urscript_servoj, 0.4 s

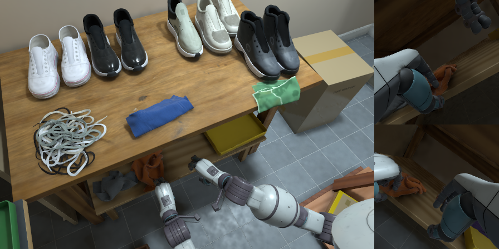R joints 58 12 -44 119 -16 -68 36, 721 95 444, 38 10 -92, 89 22 39, 44, tips 21 26 153, 30 90 154, 6 90 154. L joints 34 4 6 115 13 -26 -8, 759 258 378, 65 0 -76, -76 0 -65, 11, tips 22 -36 153, 23 -81 155, 9 -54 93. Torso joints 89. Base. Camera 342 345 1495, 50 -25 -83, -43 -90 1
servoj([1.0195, 0.2091, -0.7727, 2.0723, -0.2758, -1.1932, 0.6320]) # right
rq_move(161) # right
set_thumb([0.021, 0.026, 0.153]) # right
set_index([0.030, 0.090, 0.154]) # right
set_middle([0.006, 0.090, 0.154]) # right
servoj([0.5941, 0.0757, 0.0967, 2.0000, 0.2337, -0.4518, -0.1338]) # left
rq_move(232) # left
set_thumb([0.022, -0.036, 0.153]) # left
set_index([0.023, -0.081, 0.155]) # left
set_middle([0.009, -0.054, 0.093]) # left
set_torso([0.089])
set_base([0.000, 0.000, 0.0000])

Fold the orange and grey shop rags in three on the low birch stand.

servoj([1.0199, 0.2092, -0.7724, 2.0731, -0.2751, -1.1935, 0.6317]) # right
rq_move(160) # right
set_middle([0.005, 0.091, 0.154]) # right
servoj([0.6061, 0.1044, 0.0736, 1.9752, 0.1872, -0.4595, -0.0635]) # left
set_thumb([0.022, -0.035, 0.153]) # left
set_index([0.023, -0.080, 0.155]) # left
set_middle([0.008, -0.054, 0.094]) # left
